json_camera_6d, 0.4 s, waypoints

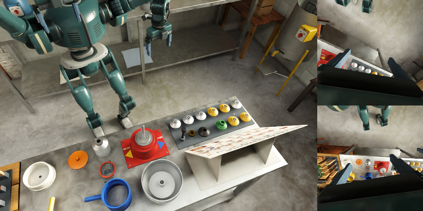R -352 -303 752, 0 60 80, 80 -48 36, 110. L 1 -284 1013, -1 60 80, 80 -47 37, 110. Base. Camera 926, 1 -60 -80
{"right": {"position": [-0.352, -0.303, 0.752], "rotation": [-0.598, -0.640, 0.482, 0.801, -0.475, 0.364], "gripper": 0.110}, "left": {"position": [0.001, -0.284, 1.013], "rotation": [-0.600, -0.640, 0.481, 0.800, -0.475, 0.366], "gripper": 0.110}, "base": [0.000, 0.000, 0.000]}

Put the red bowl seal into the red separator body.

{"right": {"position": [-0.352, -0.302, 0.752], "rotation": [-0.598, -0.641, 0.481, 0.801, -0.475, 0.364], "gripper": 0.110}, "left": {"position": [0.001, -0.283, 1.013], "rotation": [-0.600, -0.640, 0.480, 0.800, -0.475, 0.366], "gripper": 0.110}, "base": [0.050, 0.017, -0.048]}
